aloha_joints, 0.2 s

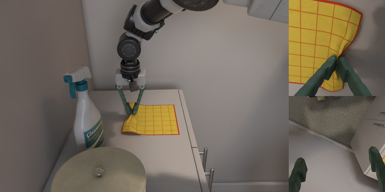R joints 163 -4 -91 93 -84 41 -171, 431 52 1172, 0 0 -100, 0 100 0, 124. L joints -46 145 38 62 -47 27 89, 707 495 833, 9 -2 -100, 58 81 3, 2. Torso joints 393. Camera 40 877 1298, 74 -49 -47, -56 -82 -3
[-0.799, 2.530, 0.661, 1.081, -0.823, 0.476, 1.555, 0.01, 2.841, -0.067, -1.586, 1.617, -1.458, 0.713, -2.993, 1.00, 0.393]

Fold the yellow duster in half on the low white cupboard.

[-0.731, 2.486, 0.710, 1.244, -0.883, 0.337, 1.602, 0.03, 2.841, -0.068, -1.587, 1.615, -1.458, 0.714, -2.995, 1.00, 0.393]
